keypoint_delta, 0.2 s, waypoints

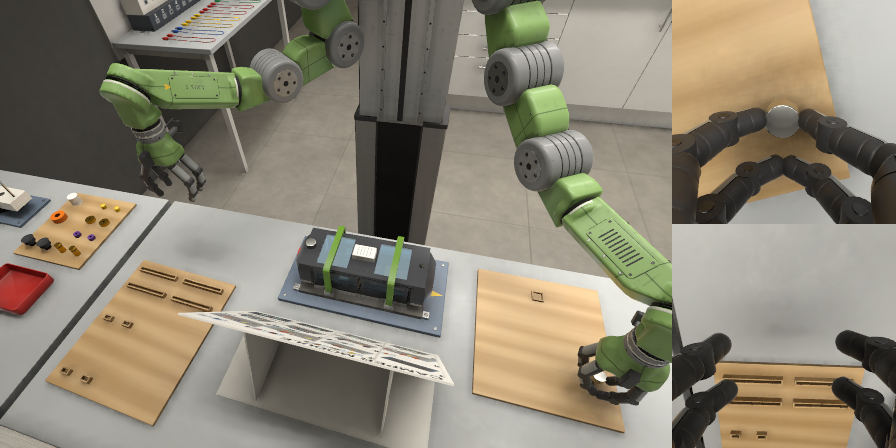R -409 575 648, 0 100 0, 97 0 -26, 69, tips 19 -43 147, 18 43 146, -18 43 147, -18 -43 147. L 443 738 237, 0 100 0, 82 0 -57, 19, tips 18 16 146, 18 -19 146, -18 -6 146, -18 6 145. Base. Camera 776, -5 74 67, 100 6 0

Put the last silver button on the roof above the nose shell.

R500500500496500502504500499t500500500i500500500m500500500r500500500 L473477520489501510510500489t500491496i500514495m500510495r500490495 B500500500
